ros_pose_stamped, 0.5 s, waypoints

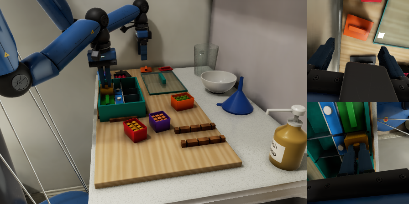R 346 22 106, 3 2 -100, -100 0 -3, 10. L 529 357 107, 0 0 -100, 0 -100 0, 94. Base. Camera 369 -827 445, 16 88 -45, 98 -18 -2
right_pose: {position: {x: 0.3456, y: 0.0225, z: 0.1063}, orientation: {x: -0.708, y: 0.706, z: -0.002, w: 0.017}}
right_gripper: {position: 0.0105}
left_pose: {position: {x: 0.5290, y: 0.3574, z: 0.1071}, orientation: {x: -1.000, y: 0.000, z: 0.000, w: 0.000}}
left_gripper: {position: 0.0940}
base: {forward: 0.0000, left: 0.0000, turn_left: 0.000}

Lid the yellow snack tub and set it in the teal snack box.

right_pose: {position: {x: 0.3474, y: 0.0236, z: 0.0810}, orientation: {x: -0.708, y: 0.706, z: 0.000, w: 0.001}}
right_gripper: {position: 0.0005}
left_pose: {position: {x: 0.5288, y: 0.3573, z: 0.1071}, orientation: {x: -1.000, y: 0.000, z: 0.000, w: 0.000}}
base: {forward: -0.0001, left: 0.0000, turn_left: 0.000}
